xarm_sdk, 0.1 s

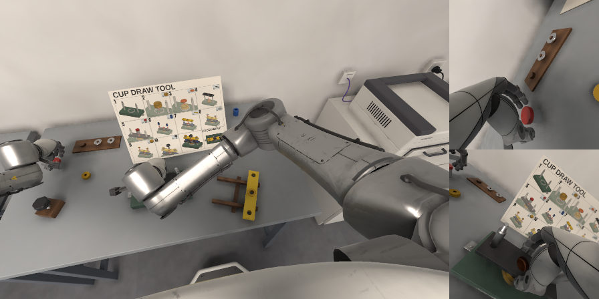R 496 157 919, -1 1 -100, 100 -2 -1, 49, tips 13 18 134, 26 84 135, 8 84 135, -11 47 60. L 688 578 895, 5 42 -91, -99 13 0, 49, tips 13 -18 134, 25 -83 136, 7 -83 135, -11 -44 72. Base. Camera 130 -11 1554, 59 -12 -80, -20 -98 0
right.set_servo_cartesian([496.4, 157.1, 918.7, -179.5, -0.7, 88.6])
right.set_gripper_position(404)
right.move_thumb(13.3, 18.3, 133.9)
right.move_index(26.5, 83.6, 135.4)
right.move_middle(8.0, 84.1, 135.2)
right.move_ring(-10.8, 47.0, 60.1)
left.set_servo_cartesian([688.0, 577.8, 894.9, -180.0, 24.9, -97.3])
left.set_gripper_position(404)
left.move_thumb(13.2, -17.9, 134.2)
left.move_index(25.4, -83.4, 135.6)
left.move_middle(7.0, -83.4, 135.4)
left.move_ring(-10.8, -43.6, 71.7)
base.move(0.0, 0.0, 0.0)

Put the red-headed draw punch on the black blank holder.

right.set_servo_cartesian([496.0, 157.5, 921.6, -179.5, -0.7, 88.6])
right.set_gripper_position(285)
right.move_thumb(15.3, 64.1, 117.0)
right.move_index(23.3, 59.6, 129.4)
right.move_middle(6.6, 60.8, 127.9)
right.move_ring(-10.8, 47.1, 60.1)
left.set_servo_cartesian([687.9, 577.9, 894.6, -180.0, 24.8, -97.3])
left.move_thumb(13.0, -17.6, 134.2)
left.move_index(25.4, -83.6, 135.7)
left.move_middle(7.0, -83.6, 135.4)
left.move_ring(-10.8, -43.7, 71.7)
base.move(-0.2, -0.2, 0.0)
